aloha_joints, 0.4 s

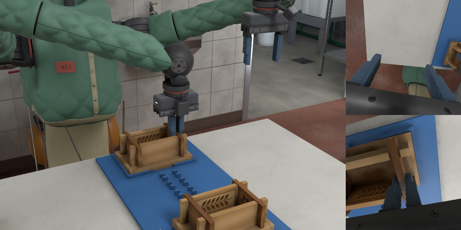R joints 119 8 -113 97 -63 70 73, 687 182 74, 0 0 -100, -11 99 0, 9. L joints 129 62 -108 104 111 -102 41, 699 419 269, 0 0 -100, 0 -100 0, 76. Torso joints 526. Camera 1665 -174 597, -86 31 -41, 34 94 0
[2.257, 1.084, -1.890, 1.807, 1.935, -1.781, 0.715, 0.69, 2.069, 0.138, -1.966, 1.698, -1.102, 1.227, 1.269, 0.08, 0.526]

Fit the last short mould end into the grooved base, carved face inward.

[2.257, 1.084, -1.890, 1.807, 1.935, -1.781, 0.715, 0.69, 2.065, 0.139, -1.964, 1.695, -1.097, 1.229, 1.264, 0.27, 0.525]
